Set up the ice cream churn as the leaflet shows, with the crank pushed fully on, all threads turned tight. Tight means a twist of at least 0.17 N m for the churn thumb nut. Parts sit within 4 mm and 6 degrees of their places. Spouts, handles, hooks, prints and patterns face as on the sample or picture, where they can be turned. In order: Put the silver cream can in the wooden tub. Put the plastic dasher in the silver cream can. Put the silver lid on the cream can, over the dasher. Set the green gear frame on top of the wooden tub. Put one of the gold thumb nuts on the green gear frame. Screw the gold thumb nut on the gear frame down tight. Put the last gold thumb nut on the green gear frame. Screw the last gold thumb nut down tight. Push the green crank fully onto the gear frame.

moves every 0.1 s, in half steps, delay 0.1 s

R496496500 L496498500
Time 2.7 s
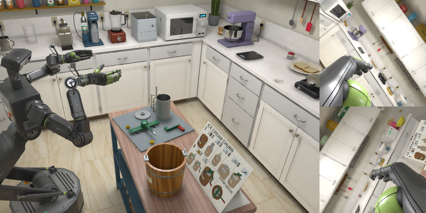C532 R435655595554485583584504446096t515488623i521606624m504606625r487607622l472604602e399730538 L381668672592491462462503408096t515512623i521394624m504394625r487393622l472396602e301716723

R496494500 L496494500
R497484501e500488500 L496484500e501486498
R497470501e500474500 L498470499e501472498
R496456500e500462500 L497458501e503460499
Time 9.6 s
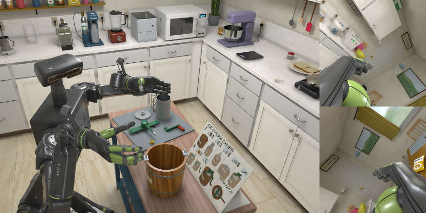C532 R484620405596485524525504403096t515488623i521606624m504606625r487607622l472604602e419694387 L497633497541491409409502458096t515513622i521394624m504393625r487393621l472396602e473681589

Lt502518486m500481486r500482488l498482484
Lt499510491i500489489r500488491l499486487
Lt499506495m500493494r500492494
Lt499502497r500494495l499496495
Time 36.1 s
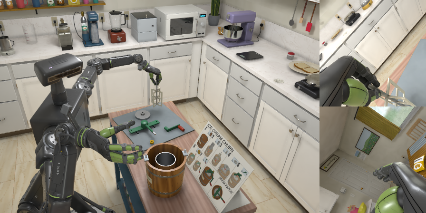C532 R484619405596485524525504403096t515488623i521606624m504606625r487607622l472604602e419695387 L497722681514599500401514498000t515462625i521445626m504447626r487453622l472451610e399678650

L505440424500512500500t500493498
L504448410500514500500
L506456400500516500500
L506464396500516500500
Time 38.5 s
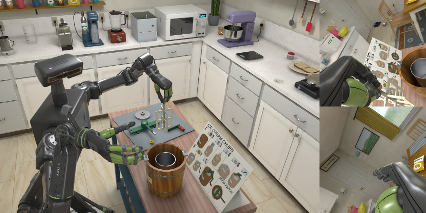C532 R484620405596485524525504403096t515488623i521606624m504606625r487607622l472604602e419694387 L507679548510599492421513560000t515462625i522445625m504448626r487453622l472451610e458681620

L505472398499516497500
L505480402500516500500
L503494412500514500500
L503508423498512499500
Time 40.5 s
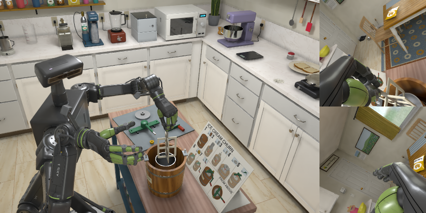C532 R484620405596485524525504403096t515488623i521606624m504606625r487607622l472604602e419694387 L510689506508599489434514574000t515462625i522445625m504448626r487453622l472451610e472683593

hold
L497496503500502500500
hold
hold
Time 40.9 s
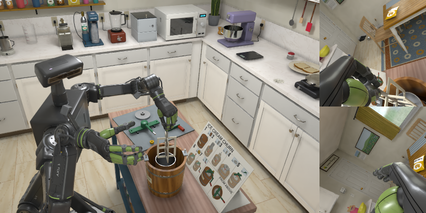C532 R484620405596485524525504403096t515488623i521606624m504606625r487607622l472604602e419694387 L510689507508599489435513575000t515462625i522445625m504448626r487453622l472451610e472683594

L495502502
L494508504
L494510504
L494508504
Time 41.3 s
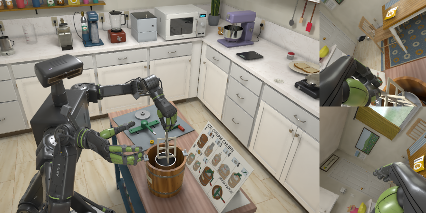C532 R484620405596485524525504403096t515488623i521606624m504606625r487607622l472604602e419694387 L510690507508599489435513575000t515462625i522445625m504448626r487453622l472451610e472684594

L495510502
L497514503
L497516503
L497514503
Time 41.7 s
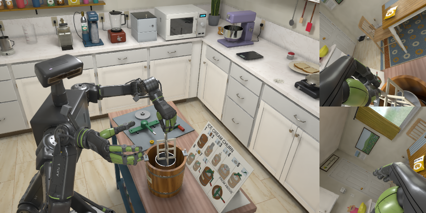C532 R484620405596485524525504403096t515488623i521606624m504606625r487607622l472604602e419694387 L509693507508599489435513575000t515462625i522445625m504448626r487453622l472451610e471686595

hold
hold
hold
L499512502
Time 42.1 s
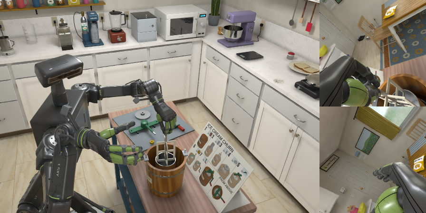C532 R484620405596485524525504403096t515488623i521606624m504606625r487607622l472604602e419694387 L509696507508599489435513575000t515462625i522445625m504448626r487453622l472451610e471687595

L501532503500498500500
L500554504
L498566504500496500500
L497576501
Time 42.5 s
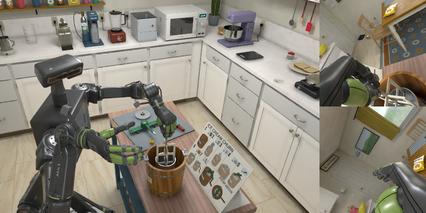C532 R484620405596485524525504403096t515488623i521606624m504606625r487607622l472604602e419694387 L510703507508599490434513574000t515462625i522445625m504448626r487453622l472451610e470692597

L497582501501496498500
L497582503
L497578503500496500500
L497560501
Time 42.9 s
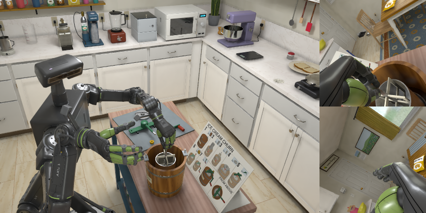C532 R484620405596485524525504403096t515488623i521606624m504606625r487607622l472604602e419694387 L510721507509599490432513572000t515461625i522445625m504448626r487453622l472451610e467702599

L499542502
L498526504
L497518503
hold
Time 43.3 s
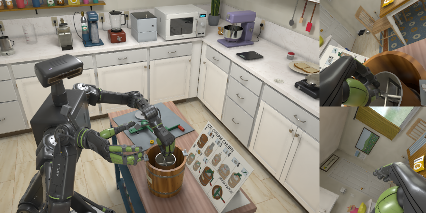C532 R484620405596485524525504403096t515488623i521606624m504606625r487607622l472604602e419694387 L510732507509599490431513572000t515461625i522446625m504447626r487453622l472451610e465708599

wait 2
L499498502t500496499i499502499m500502499
Lt500499500i500501500m500501500
Lt500502500i500498500m500498500r500498500l500498500
Lt500504500i500496500m500495500r500495500l499496500
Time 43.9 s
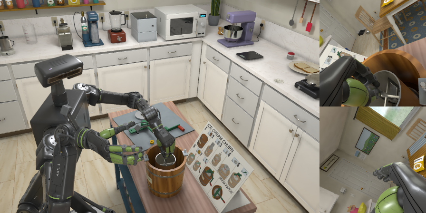C532 R484620405596485524525504403096t515488623i521606624m504606625r487607622l472604602e419694387 L510733507509599490431513572001t515462625i521445625m504447626r487453622l472451610e465709599

Lt500510500i500489500m500491499r499481502l500487500
Lt500522499i500480499m500477499r500475501l500472500
Lt500518499i500481499m500483499r500480500
Li499488500m500485500r501491498
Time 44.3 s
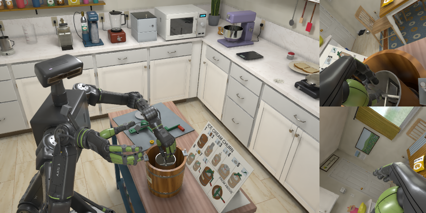C532 R484620405596485524525504403096t515488623i521606624m504606625r487607622l472604602e419694387 L510733507509599490431513572021t515472625i522435625m504437625r486437623l471439610e465709599

Lm500495500r501493499l501493499
Lt500501500
Li500501500r500496500
hold
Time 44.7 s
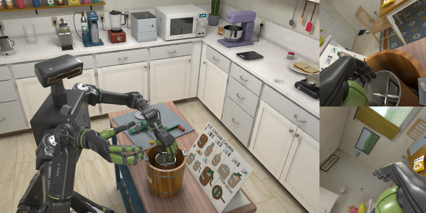C532 R484620405596485524525504403096t515488623i521606624m504606625r487607622l472604602e419694387 L510733507509599490431513572046t515484624i521422625m504423625r488424622l472421609e465709599

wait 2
L498490504
L498474504
L498452504e509472499
L496432505e512462497
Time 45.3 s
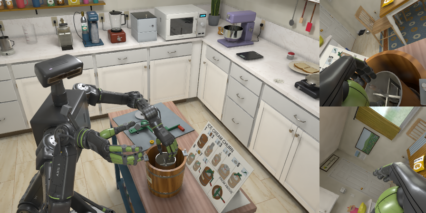C532 R484620405596485524525504403096t515488623i521606624m504606625r487607622l472604602e419694387 L510731507509599490431513572045t515484624i521423625m504423625r487423622l472420609e465708599

L491430527e505460513
L484446558504498500500
L480468587507498499500
L476492601506500501500
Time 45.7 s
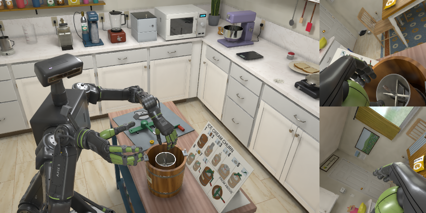C532 R484620404596485524525504403096t515488623i521606624m504606625r487607622l472604602e419694387 L508718513509599492431512571045t515484624i521423625m504423625r487423622l472420609e466700604

L475508604506500501500
L474512602506500501500
L474512600506500501500
L476514601506500502500
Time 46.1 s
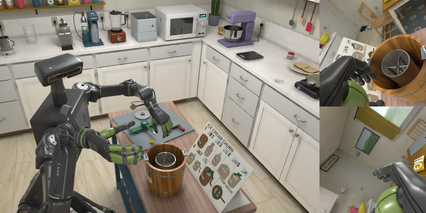C532 R484620405596485524525504403096t515488623i521606624m504606625r487607622l472604602e419694387 L503718535510599496431509572045t515484624i521423625m504423625r487423622l472420609e455699621

L475516603506502502500
L474518602
L474518602504500502500
L475520603504500502500
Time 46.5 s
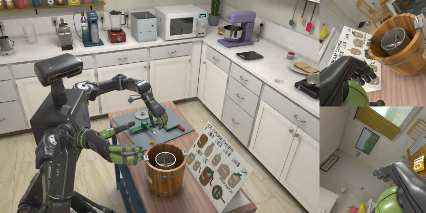C532 R484620405596485524525504403096t515488623i521606624m504606625r487607622l472604602e419695387 L498722557509600500431506573045t515484624i521423625m504423625r487423622l472420609e437697636

L476522601504500502500
L474522600504500502500
L475524598
L475524598501500503500
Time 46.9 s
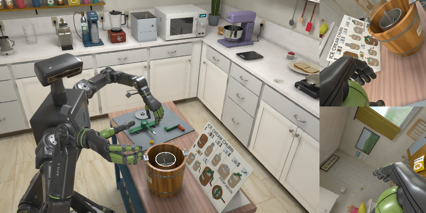C532 R484620405596485524525504403096t515488623i521606624m504606625r487607622l472604602e419695387 L492727579508600502431504573045t515484624i521423625m504423625r487423622l472420609e417690646

L475526598501502503500
L475526598501502503500
L477528599
L475530598501500503500
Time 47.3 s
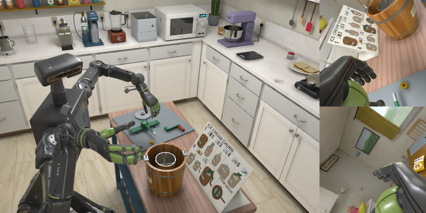C532 R484620405596485524525504403096t515488623i521606624m504606625r487607622l472604602e419695387 L487733601506600502432502573045t515484624i521423625m504423625r487423622l472420609e401680650

L475530598501502503500e468478499
L475530598501502503500e472488499
L476532596501502503500
L476534596501502503500
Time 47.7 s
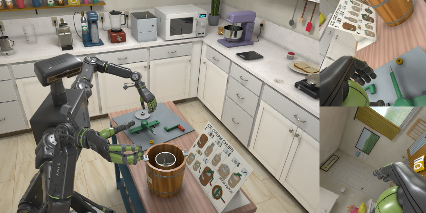C532 R484620405596485524525504403096t515488623i521606624m504606625r487607622l472604602e419695387 L482740622504600502432501573045t515484624i521423625m504423625r487423622l472420609e393674649

L474534596498502504500
L476534596
L477534594499502502500
L475538594500502504500
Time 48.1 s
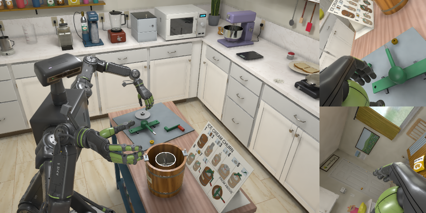C532 R484619405596485524525504403096t515488623i521606624m504606625r487607622l472604602e419695387 L476747644502600501433501574045t515484624i521423625m504423625r487423622l472420609e392674649

L479546580
L486558557499500502500
L492558534
L496544514
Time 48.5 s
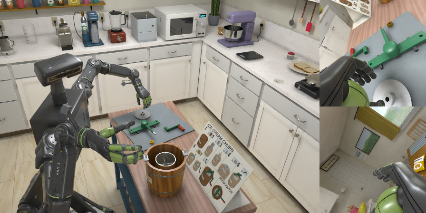C532 R484619405596485524525504403096t515488623i521606624m504606625r487607622l472604602e419695387 L472758661501600499433501574045t515484624i521423625m504423625r487423622l472420609e398680650

L497526503502500501500
L498508499
hold
hold
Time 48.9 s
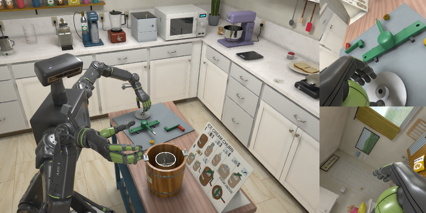C532 R484620405596485524525504403096t515488623i521606624m504606625r487607622l472604602e419694387 L471765663500600500433500575045t515484624i521423625m504423625r487423622l472420609e401683650

hold
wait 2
L500498496
L501498494
hold
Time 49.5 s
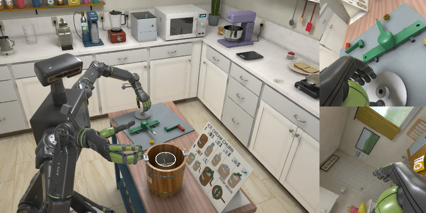C532 R484619405596485524525504403096t515488623i521606624m504606625r487607622l472604602e419694387 L472765663500600500433500575045t515484624i521423625m504423625r487423622l472420609e401683650

hold
hold
L499508502t500498500i500501500r500502500l500502500
L499518502t500493500i500503500m500501500
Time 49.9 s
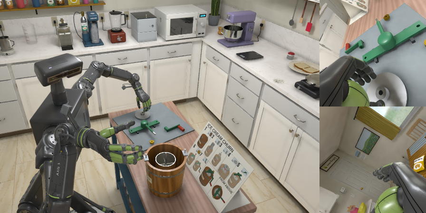C532 R484619405596485524525504403096t515488623i521606624m504606625r487607622l472604602e419694387 L472766662500600500433500575045t515483624i521423625m504423625r487423622l472421609e401683650

L499528502499502502500t500497500i500501500
L497532501t500494500i500503500m500502500
L498528499500500500500t500502500i500499500
L499520497i500499500
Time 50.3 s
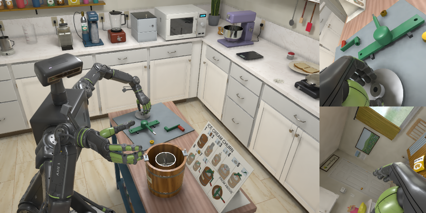C532 R484620405596485524525504403096t515488623i521606624m504606625r487607622l472604602e419694387 L471772663499600499434500575038t515478624i521426625m504425625r487425622l472422609e404686649

L498508499i500499500
L498500499
hold
hold
Lt500489500i500512500m500511500r500512500l500512500
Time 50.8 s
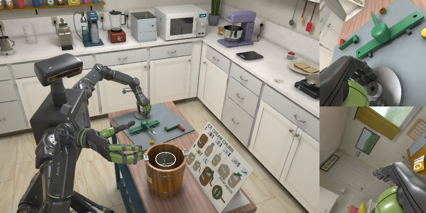C532 R484619405596485524525504403096t515488623i521606624m504606625r487607622l472604602e419694387 L471774663500600500434500575041t515481624i521425625m504425625r487425622l472422609e405687649

hold
Lt500489500i500512500m500512500r500512500l500512500
Lt500497500m500502500
Lt500496499i500503499m500501499r500504500l500504500
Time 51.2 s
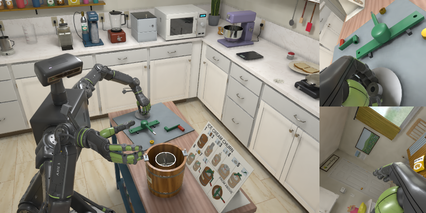C532 R484619405596485524525504403096t515488623i521606624m504606625r487607622l472604602e419694387 L472774663500600499434500575022t515473625i521436626m504435626r487437622l472435609e405687649

Lt501483495i500508497m501503498
Lt503472490i499513495m501507497
Lt503471489i499515495m501508497
Lt503471488i499517494m500511496r500502500l500502500
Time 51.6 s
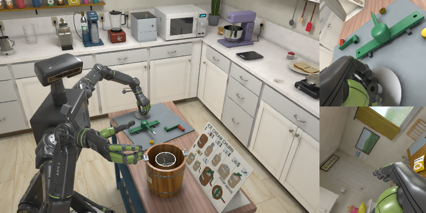C532 R484619405596485524525504403096t515488623i521606624m504606625r487607622l472604602e419694387 L472774663500600500434500575020t515470624i521436625m504434625r487440622l472438609e405687649

Lt503472489
hold
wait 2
L498480499
L501460498
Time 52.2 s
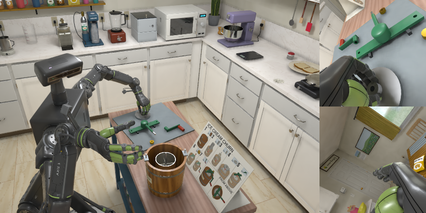C532 R484619405596485524525504403096t515488623i521606624m504606625r487607622l472604602e419694387 L472774663500600499434500575019t515470624i522436625m503434625r487442622l472439609e405687649

L502436494501500498500
L506418485502500496500
L516410468502500490500
L530416445503502484500
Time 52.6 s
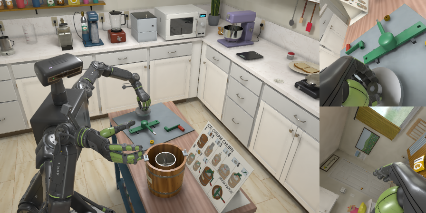C532 R484619405596485524525504403096t515488623i521606624m504606625r487607622l472604602e419694387 L473762662501600500434500575019t515469624i522436625m503434625r487442622l472439609e400681650

L540428428504504480500
L544440419503504477500
L546444413503502477500
L544446412502502479500
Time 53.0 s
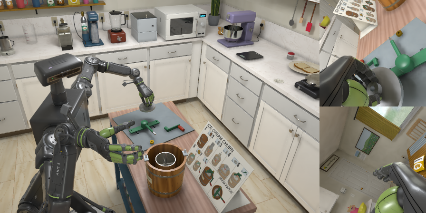C532 R484619405596485524525504403096t515488623i521606624m504606625r487607622l472604602e419694387 L481746648515599503436507576019t515469624i522436625m503434625r487442622l472439609e393675650

L543448410502504481500
L541450409503504482500
L540452408503502484500
L538452407502502486500
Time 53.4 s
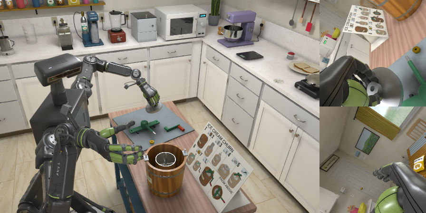C532 R484620405596485524525504403096t515488623i521606624m504606625r487607622l472604602e419694387 L492735628529596505439514578019t515469624i522436625m503434625r487442622l472439609e393674649

L535454404501504487500
L533456403502504490500
L531458402501502492500
L529460402501502494500
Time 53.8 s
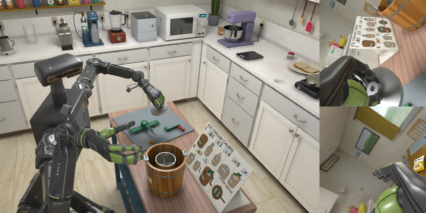C532 R484620405596485524525504403096t515488623i521606624m504606625r487607622l472604602e419694387 L500725608537592506443518580019t515469624i522436625m503434625r487442622l472439609e399679650

L526462400500504496500e573544488
L524462399e586538478
L521464396500502500500e593536471
L517470394498504504500e597534461
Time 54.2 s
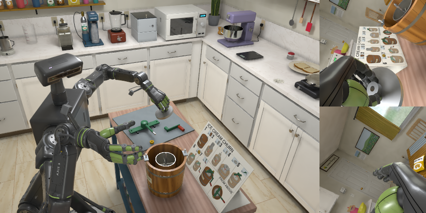C532 R484620405596485524525504403096t515488623i521606624m504606625r487607622l472604602e419694387 L507717586540591506445519581019t515469624i522436625m503434625r487442622l472440609e415688647

L515470393499504506500e601526452
L513472394499504508500
L509476393498504510500
L507478394499502513500
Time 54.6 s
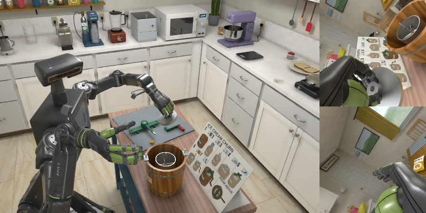C532 R484620405596485524525504403096t515488623i521606624m504606625r487607622l472604602e419694387 L511711562536593505446517583019t515469624i522436625m503434625r487442622l472440609e437694637

L503480392498502514500
L501482392497504516500
L497484392498504521500
L494488393497504523500
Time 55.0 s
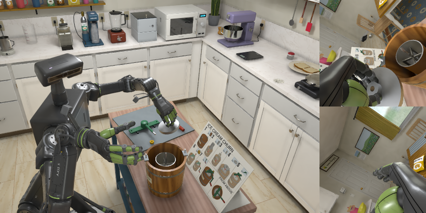C532 R484620405596485524525504403096t515488623i521606624m504606625r487607622l472604602e419694387 L512708538526597503447511584019t515469624i522436625m503434625r487442622l472439609e457694620

L492490392497504523500e555478408
L491498396496504524500
L491522420498502521500
L491546444497502516500
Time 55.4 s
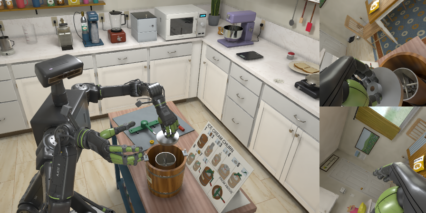C532 R484620404596485524525504403096t515488623i521606624m504606625r487607622l472604602e419694387 L511707514507600501448503585019t515469624i522436625m503434625r487442622l472440609e469690599

L494550473
L498538495
L497518503
L497504503500500500500i499518494m501512496
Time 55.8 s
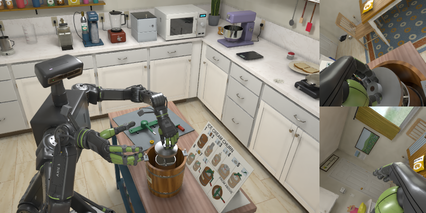C532 R484620405596485524525504403096t515488623i521606624m504606625r487607622l472604602e419694387 L509717506500600500448500586019t515469624i522436625m503434625r487442622l472439609e471695594

hold
hold
hold
Lt502473490m501512495
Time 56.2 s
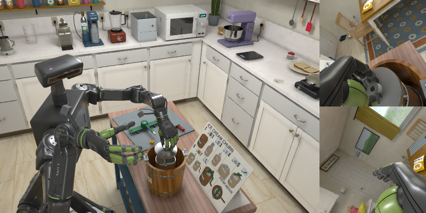C532 R484620404596485524525504403096t515488623i521606624m504606625r487607622l472604602e419694387 L509717506500600500448500586019t515470624i522437626m504434626r487442622l472439609e471695593

L498496506
L497496507t502474490i498516494
hold
Lt503475490
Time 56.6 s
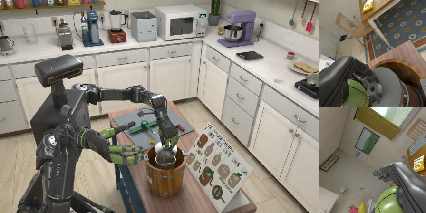C532 R484620405596485524525504403096t515488623i521606624m504606625r487607622l472604602e419694387 L509717507500600500448500586019t515470624i522437626m504434626r487442622l472439609e471695594

hold
hold
L497510501
L497522501499500497500t503473490
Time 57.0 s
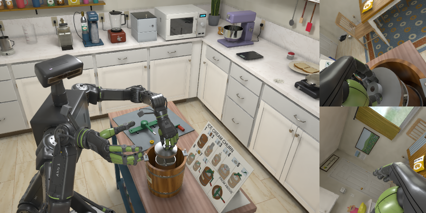C532 R484620405596485524525504403096t515488623i521606624m504606625r487607622l472604602e419694387 L509717507500600500448500586019t515470624i521437625m504435625r487442622l472439609e471695594

L499526502
L499524502499500497500
L497526501
L496526500
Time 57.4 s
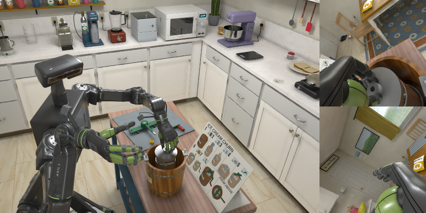C532 R484620405596485524525504403096t515488623i521606624m504606625r487607622l472604602e419694387 L510723506501600500448501586019t516470624i521437625m504435625r487442622l472440609e470699595

L497524503
L497524503
L497520503
L497518501
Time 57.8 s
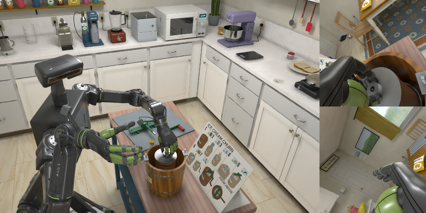C532 R484620405596485524525504403096t515488623i521606624m504606625r487607622l472604602e419694387 L509729506501600500448501586019t516470624i521437625m504435625r487442622l472439609e469702595

L497518501
L497518501
L497520503
L498522504
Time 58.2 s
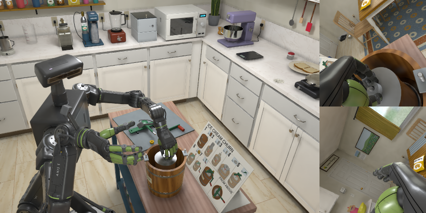C532 R484620405596485524525504403096t515488623i521606624m504606625r487607622l472604602e419694387 L509733506502600500448501586019t516470624i521437625m504435625r487442622l472439609e468705595

L498524504
L498534504
L498542504t503471489i499517494m500510497
L498548504
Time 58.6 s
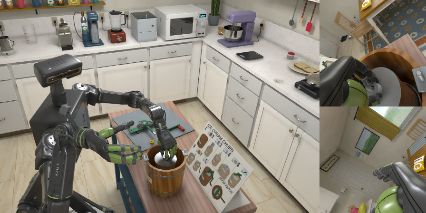C532 R483619405596485524525504403096t515488623i521606624m504606625r487607622l472604602e419694387 L509734506502600499448502586019t515470624i521437625m504435625r487442622l472439609e468705595

L504500502500500500500
hold
hold
hold
